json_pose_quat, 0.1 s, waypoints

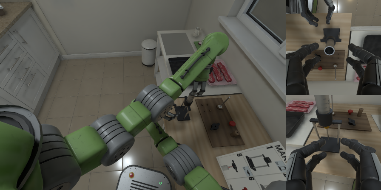R 498 -83 131, 38 -77 -52, -90 -44 0, 34, tips 18 -25 146, 18 25 147, -18 25 146, -18 -25 147. L 568 -143 286, 0 -1 -100, 97 26 0, 66, tips 18 41 147, 18 -41 147, -18 -41 147, -18 41 147. Base. Camera 103 16 821, 55 13 -82, 22 -97 0
{"right": {"position": [0.498, -0.083, 0.131], "rotation": [0.258, 0.740, -0.460, 0.416], "gripper": 0.034, "thumb": [0.018, -0.025, 0.146], "index": [0.018, 0.025, 0.147], "middle": [-0.018, 0.025, 0.146], "ring": [-0.018, -0.025, 0.147]}, "left": {"position": [0.568, -0.143, 0.286], "rotation": [0.002, 0.608, 0.794, -0.002], "gripper": 0.066, "thumb": [0.018, 0.041, 0.147], "index": [0.018, -0.041, 0.147], "middle": [-0.018, -0.041, 0.147], "ring": [-0.018, 0.041, 0.147]}, "base": [0.000, 0.000, 0.000]}

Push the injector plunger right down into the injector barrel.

{"right": {"position": [0.478, -0.108, 0.165], "rotation": [0.249, 0.754, -0.437, 0.423], "gripper": 0.033}, "left": {"position": [0.578, -0.126, 0.294], "rotation": [-0.001, 0.229, 0.973, 0.000], "gripper": 0.065}, "base": [0.000, 0.000, 0.001]}
